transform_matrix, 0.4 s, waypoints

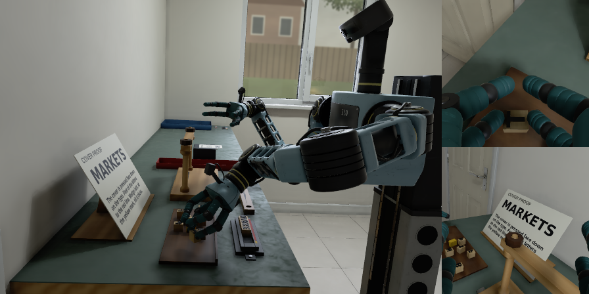R 453 -280 283, 67 74 -7, 74 -65 19, 112, tips 19 -66 131, 19 66 131, -19 66 131, -19 -66 131. L 521 205 72, 68 39 -62, 50 -86 0, 6, tips 19 14 129, 19 -9 128, -19 -18 131, -19 19 131. Base. Camera 496 932 403, -4 -98 -19, -100 3 5
right matrix: -0.092 0.738 0.668 0.453 0.176 -0.648 0.741 -0.280 0.980 0.186 -0.070 0.283; gripper: 0.112; thumb: 0.019 -0.066 0.131; index: 0.019 0.066 0.131; middle: -0.019 0.066 0.131; ring: -0.019 -0.066 0.131
left matrix: 0.533 0.504 0.680 0.521 0.314 -0.864 0.395 0.205 0.786 0.003 -0.618 0.072; gripper: 0.006; thumb: 0.019 0.014 0.129; index: 0.019 -0.009 0.128; middle: -0.019 -0.018 0.131; ring: -0.019 0.019 0.131
base: 0.000 0.000 0.000

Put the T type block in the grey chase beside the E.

right matrix: -0.093 0.738 0.668 0.453 0.177 -0.648 0.741 -0.280 0.980 0.187 -0.070 0.283
left matrix: 0.605 0.217 0.766 0.528 0.137 -0.976 0.169 0.193 0.784 0.003 -0.620 0.147; gripper: 0.019; thumb: 0.019 0.018 0.131; index: 0.019 -0.017 0.131; ring: -0.019 0.017 0.132
